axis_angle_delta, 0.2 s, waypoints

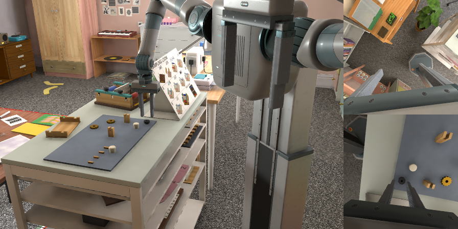R 198 -564 57, 0 0 -100, 75 -66 0, 39. L 384 419 495, 0 0 -100, 0 -100 0, 128. Base. Camera 780 899 698, -41 -83 -38, -89 45 -2

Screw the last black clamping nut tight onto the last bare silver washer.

right position: 0.5 -0.1 -1.7; rotation: 0.17 -0.24 -0.96 1.6
left position: 0.0 0.0 0.0
base: 0.0 0.0 0.0
